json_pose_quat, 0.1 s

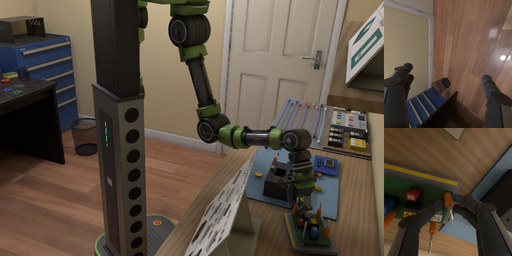R 161 -747 908, 10 7 -99, 34 94 10, 16, tips 0 -17 145, 12 16 147, -12 16 146. L 217 647 767, 54 41 -74, -62 -40 -67, 126, tips 0 75 145, 12 -74 147, -12 -74 147. Base. Camera -723 -1295 1620, 56 72 -41, 80 -60 3
{"right": {"position": [0.161, -0.747, 0.908], "rotation": [0.044, 0.173, 0.983, 0.043], "gripper": 0.016, "thumb": [0.000, -0.017, 0.145], "index": [0.012, 0.016, 0.147], "middle": [-0.012, 0.016, 0.146]}, "left": {"position": [0.217, 0.647, 0.767], "rotation": [0.329, -0.822, 0.439, -0.150], "gripper": 0.126, "thumb": [0.000, 0.075, 0.145], "index": [0.012, -0.074, 0.147], "middle": [-0.012, -0.074, 0.147]}, "base": [0.000, 0.000, 0.000]}

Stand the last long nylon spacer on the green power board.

{"right": {"position": [0.160, -0.748, 0.925], "index": [0.012, 0.017, 0.147]}}
